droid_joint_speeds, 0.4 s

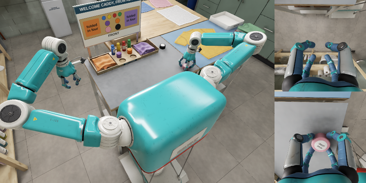R joints 99 111 -97 133 101 -77 -96, 314 -420 20, 1 0 -100, -71 71 -1, 45, tips 0 -28 124, 31 0 124, 0 31 123, -30 0 123. L joints 90 78 -55 107 -70 107 -82, 420 317 158, -1 -1 -100, -72 -70 1, 40, tips 0 27 123, 27 0 123, 0 -27 123, -27 0 123. Torso joints 324. Base. Camera -200 326 747, 52 -35 -78, -53 -85 2

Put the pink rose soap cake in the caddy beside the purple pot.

[0.03, 0.00, 0.04, -0.01, 0.04, -0.05, 0.00, 0.78, 0.000, 0.020, -0.007, -0.027, 0.000, -0.010, 0.000, -0.024, -0.008, 0.023, 0.000, -0.008, 0.00, 0.00, 0.00, 0.00, 0.00, 0.00, 0.00, 0.68, 0.000, 0.000, 0.000, 0.000, 0.000, 0.000, 0.000, 0.000, 0.000, 0.000, 0.000, 0.000, 0.000, 0.000, 0.000, 0.000]
